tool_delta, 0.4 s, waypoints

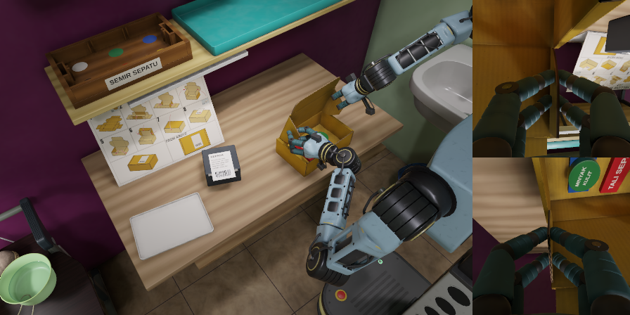R 310 851 917, -30 84 45, -85 -2 -53, 0, tips 19 -9 130, 19 4 130, -19 6 131, -19 -7 130. L 142 892 801, -63 27 73, -75 2 -66, 0, tips 18 11 129, 19 -2 128, -19 -4 131, -19 9 130. Base. Camera 1786, -4 78 63, 100 5 0

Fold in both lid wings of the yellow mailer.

R524497502497478496501t500498500i500502500m500502500r500498500 L517503495505477502500t500483492i500522485m500531478r500469479 B500500500
